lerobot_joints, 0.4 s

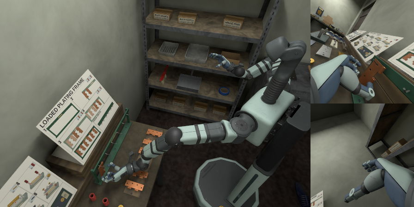R joints 119 69 23 132 -64 12 -35, 480 -175 335, 38 91 17, 83 -41 37, 81, tips 13 -10 103, 18 89 104, 3 90 105, -11 90 102. L joints 100 55 2 67 29 61 101, 450 753 101, 86 51 -5, 51 -86 -6, 36, tips 13 -7 94, 12 -73 95, 6 -36 62, -9 -34 55. Torso joints 719. Base. Camera -71 869 1103, 50 -47 -73, -68 -73 -1
{"right_j1.pos": 119.0, "right_j2.pos": 69.0, "right_j3.pos": 23.3, "right_j4.pos": 131.8, "right_j5.pos": -64.1, "right_j6.pos": 11.9, "right_j7.pos": -35.2, "right_grip.pos": 100, "right_thumb_x.pos": 12.5, "right_thumb_y.pos": -10.3, "right_thumb_z.pos": 103.3, "right_index_x.pos": 17.8, "right_index_y.pos": 89.0, "right_index_z.pos": 104.3, "right_middle_x.pos": 3.3, "right_middle_y.pos": 89.6, "right_middle_z.pos": 105.3, "right_ring_x.pos": -10.6, "right_ring_y.pos": 89.9, "right_ring_z.pos": 102.2, "left_j1.pos": 100.1, "left_j2.pos": 54.6, "left_j3.pos": 1.9, "left_j4.pos": 67.5, "left_j5.pos": 29.0, "left_j6.pos": 60.7, "left_j7.pos": 100.9, "left_grip.pos": 44, "left_thumb_x.pos": 12.9, "left_thumb_y.pos": -6.5, "left_thumb_z.pos": 94.1, "left_index_x.pos": 12.2, "left_index_y.pos": -72.9, "left_index_z.pos": 94.7, "left_middle_x.pos": 5.6, "left_middle_y.pos": -36.5, "left_middle_z.pos": 62.0, "left_ring_x.pos": -8.5, "left_ring_y.pos": -33.9, "left_ring_z.pos": 55.3, "t1.pos": 719.0, "forward.pos": 0.0, "left.pos": 0.0, "turn_left.pos": 0.0}

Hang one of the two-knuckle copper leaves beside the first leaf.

{"right_j1.pos": 118.9, "right_j2.pos": 68.8, "right_j3.pos": 23.3, "right_j4.pos": 131.7, "right_j5.pos": -64.2, "right_j6.pos": 11.8, "right_j7.pos": -35.2, "right_grip.pos": 100, "right_thumb_x.pos": 12.5, "right_thumb_y.pos": -10.3, "right_thumb_z.pos": 103.3, "right_index_x.pos": 17.8, "right_index_y.pos": 89.0, "right_index_z.pos": 104.3, "right_middle_x.pos": 3.3, "right_middle_y.pos": 89.6, "right_middle_z.pos": 105.3, "right_ring_x.pos": -10.6, "right_ring_y.pos": 89.9, "right_ring_z.pos": 102.2, "left_j1.pos": 126.8, "left_j2.pos": 52.4, "left_j3.pos": -11.6, "left_j4.pos": 90.0, "left_j5.pos": 46.6, "left_j6.pos": 43.1, "left_j7.pos": 91.1, "left_grip.pos": 44, "left_thumb_x.pos": 12.5, "left_thumb_y.pos": -6.2, "left_thumb_z.pos": 94.4, "left_index_x.pos": 12.2, "left_index_y.pos": -72.8, "left_index_z.pos": 94.7, "left_middle_x.pos": 5.7, "left_middle_y.pos": -36.5, "left_middle_z.pos": 62.1, "left_ring_x.pos": -8.5, "left_ring_y.pos": -34.0, "left_ring_z.pos": 55.0, "t1.pos": 719.6, "forward.pos": 0.0, "left.pos": 0.2, "turn_left.pos": 0.0}
